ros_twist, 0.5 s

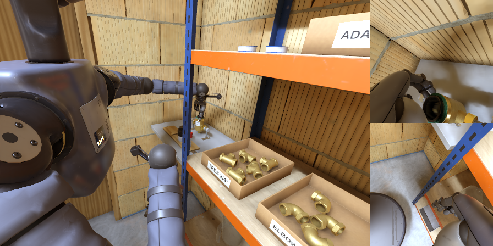R 259 1 902, -32 -21 -92, 55 75 -36, 96, tips 15 -12 123, 21 106 124, 4 106 125, -13 107 122, -28 104 102. L 530 592 973, -9 1 -100, -31 -95 2, 52, tips 15 -12 125, 24 -79 125, 7 -79 126, -10 -41 64, -22 -40 57. Base. Camera 271 -409 1374, 14 91 -40, 99 -14 3

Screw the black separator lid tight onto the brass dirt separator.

right_twist: {linear: {x: 0.000, y: 0.000, z: 0.000}, angular: {x: 0.00, y: 0.00, z: 0.00}}
right_gripper: {position: 0.096}
right_thumb: {thumb_x: 0.000, thumb_y: 0.000, thumb_z: 0.000}
right_index: {index_x: 0.000, index_y: 0.000, index_z: 0.000}
right_middle: {middle_x: 0.000, middle_y: 0.000, middle_z: 0.000}
right_ring: {ring_x: 0.000, ring_y: 0.000, ring_z: 0.000}
right_little: {little_x: 0.000, little_y: 0.000, little_z: 0.000}
left_twist: {linear: {x: -0.004, y: -0.003, z: 0.036}, angular: {x: 0.00, y: 0.00, z: 0.00}}
left_gripper: {position: 0.063}
left_thumb: {thumb_x: 0.000, thumb_y: 0.011, thumb_z: -0.001}
left_index: {index_x: 0.000, index_y: -0.015, index_z: 0.002}
left_middle: {middle_x: 0.000, middle_y: -0.017, middle_z: 0.001}
left_ring: {ring_x: 0.001, ring_y: 0.001, ring_z: 0.003}
left_little: {little_x: -0.001, little_y: 0.000, little_z: 0.002}
cmd_vel: {linear: {x: 0.000, y: 0.000}, angular: {z: 0.000}}
